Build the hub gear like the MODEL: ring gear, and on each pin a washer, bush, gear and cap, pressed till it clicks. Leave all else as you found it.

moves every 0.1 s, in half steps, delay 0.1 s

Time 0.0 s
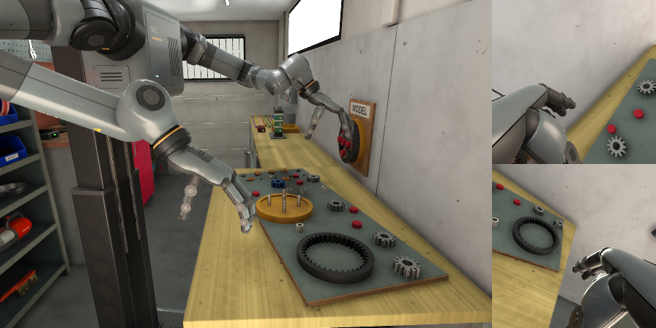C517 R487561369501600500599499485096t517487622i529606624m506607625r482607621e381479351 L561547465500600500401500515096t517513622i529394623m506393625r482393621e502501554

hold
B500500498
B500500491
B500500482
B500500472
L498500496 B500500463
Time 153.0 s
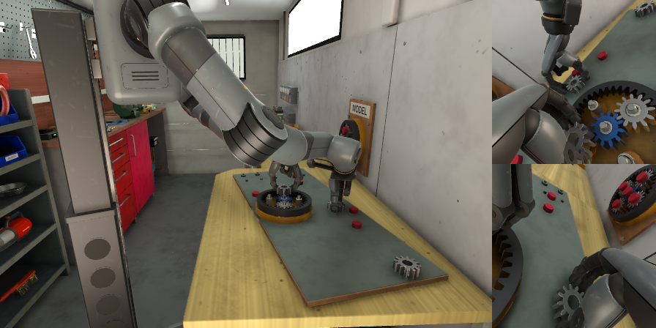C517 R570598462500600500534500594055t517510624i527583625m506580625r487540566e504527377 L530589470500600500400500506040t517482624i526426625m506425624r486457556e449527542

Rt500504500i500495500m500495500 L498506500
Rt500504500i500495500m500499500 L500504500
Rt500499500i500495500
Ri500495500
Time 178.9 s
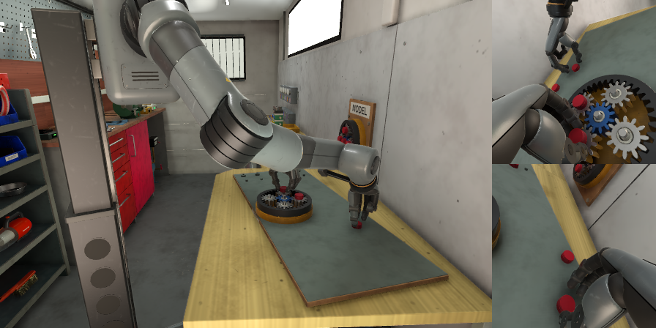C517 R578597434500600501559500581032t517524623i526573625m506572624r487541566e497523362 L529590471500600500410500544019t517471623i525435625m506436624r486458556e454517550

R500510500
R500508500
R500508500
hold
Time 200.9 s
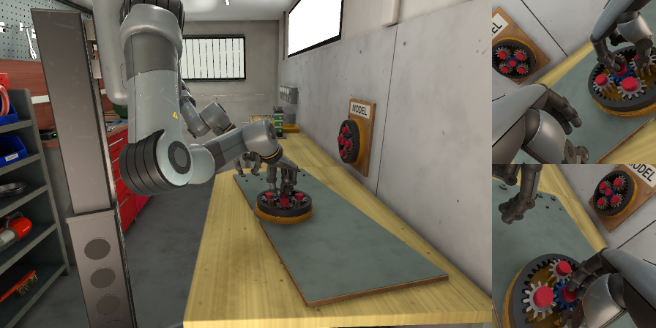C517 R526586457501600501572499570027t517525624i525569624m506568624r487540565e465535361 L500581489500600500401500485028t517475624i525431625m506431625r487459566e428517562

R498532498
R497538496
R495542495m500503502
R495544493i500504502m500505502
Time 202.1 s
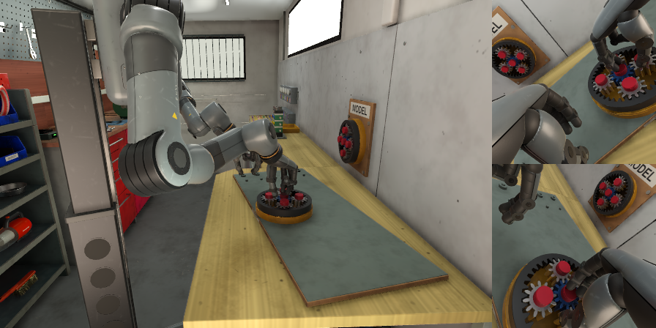C517 R526585457501600500572499570031t517525624i526573627m506572627r487540566e464535361 L500581489500600500401500485028t517475624i525431625m506431625r487459566e428517562

Ri500496498m500499499
R500498498t500498500i500498499 L500498500t500503500i500497500m500498500
R500484498t500493500i500505499m500504498 L500484500t500508500i501492500m500492500
R499468494t500488500i501512500m500509499 L498468502t500513500i501487500m500487500
R499454476t500485500i501514500m500513499 L491450509t500513500i501487500m500487500
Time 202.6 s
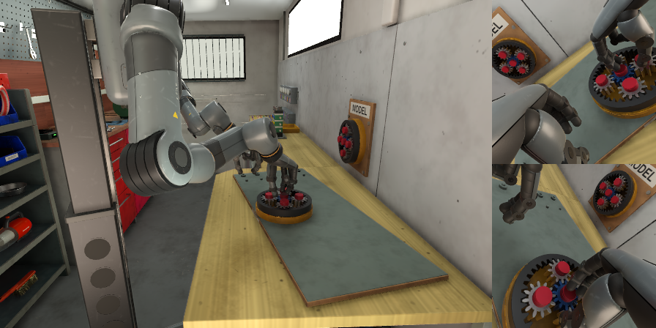C517 R526584457501600500572500570032t517523624i526571625m506572626r487540566e465535361 L500579489500600500401500485034t517478624i526428625m506428625r487459566e428517562

R499448451 L484442512e493470521
R498454423t500494500 L484450514t500505500
R499468401m500501500 L486466510
R500474395 L491482505
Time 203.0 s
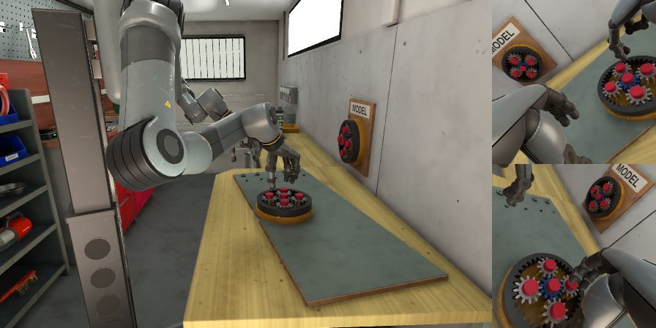C517 R525574447501600500572499570059t517509624i527584625m506585625r487540566e463528352 L498568491500600500401500485059t517490624i527416625m506416625r487459566e427511566

R500476399500502500500
R499480417
R499484435e481424459
R499488445e520394454
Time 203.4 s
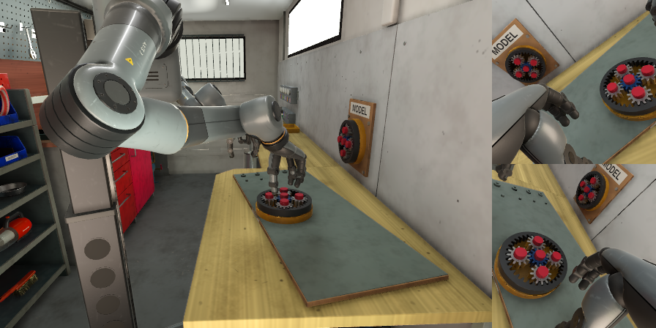C517 R525569426501600501572499569060t517508624i527585625m506585625r487540566e454510337 L496566492500600500401500485060t517491624i527415625m506416625r487459566e426510567

R500490456e531394462
R503492466e517426478
R500496482e505466493
R499500494e502490498
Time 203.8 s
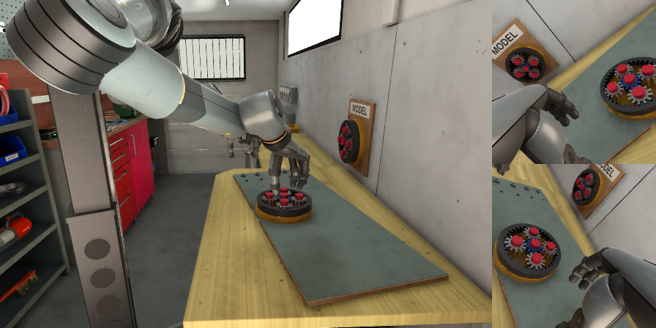C517 R525566416500600500572499569060t517508624i527585625m506585625r487540566e458490330 L497566492500600500401500485060t517491624i527415625m506416625r487459566e426510567

hold
hold
hold
hold
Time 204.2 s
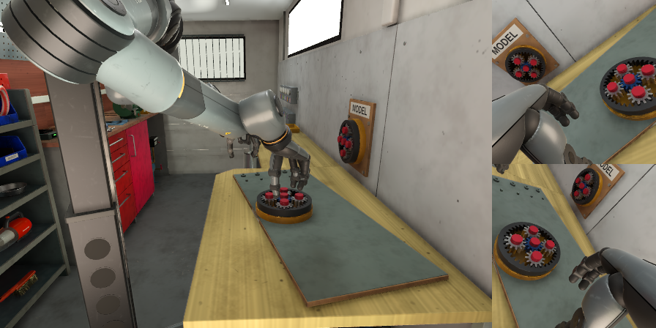C517 R525566416500600500572500569060t517508624i527585625m506585625r487540566e458489330 L496566492500600500401500485060t517491624i527415625m506416625r487459566e426510567

hold
hold
hold
hold
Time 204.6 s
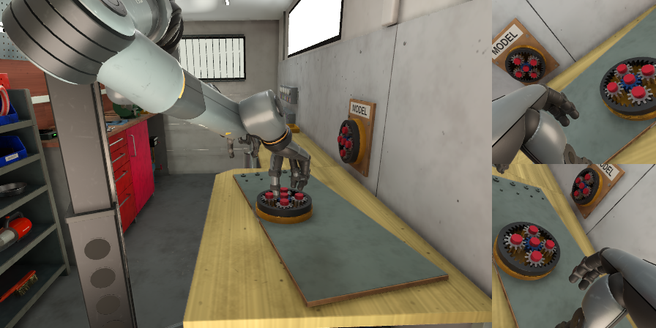C517 R525566416500600500572500569060t517508624i527585625m506585625r487540566e458489330 L496566492500600500401500485060t517491624i527415625m506416625r487459566e426510567

hold
hold
hold
hold
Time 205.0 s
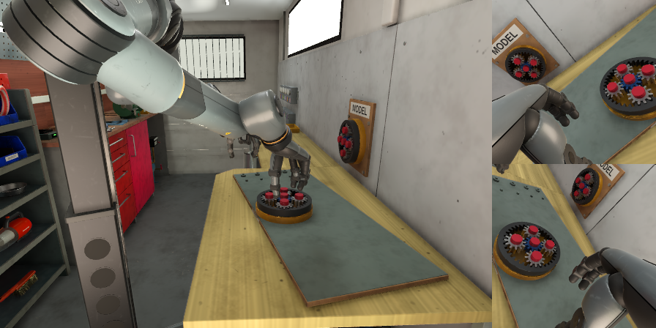C517 R525566416500600500572500569060t517508624i527585625m506585625r487540566e458489330 L496566492500600500401500485060t517491624i527415625m506416625r487459566e426510567

done
